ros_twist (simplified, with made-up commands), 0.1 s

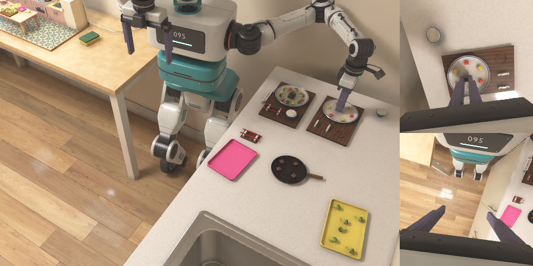R 373 4 278, 0 0 -100, 0 100 0, 128. L 86 627 32, 0 0 -100, 99 -16 0, 12. Base. Camera 1239 559 991, -63 -27 -73, -40 92 0

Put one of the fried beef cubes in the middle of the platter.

right_twist: {linear: {x: 0.000, y: 0.000, z: 0.000}, angular: {x: 0.00, y: 0.00, z: 0.00}}
right_gripper: {position: 0.128}
left_twist: {linear: {x: 0.000, y: 0.000, z: 0.000}, angular: {x: 0.00, y: 0.00, z: 0.00}}
left_gripper: {position: 0.028}
cmd_vel: {linear: {x: 0.000, y: 0.000}, angular: {z: 0.00}}
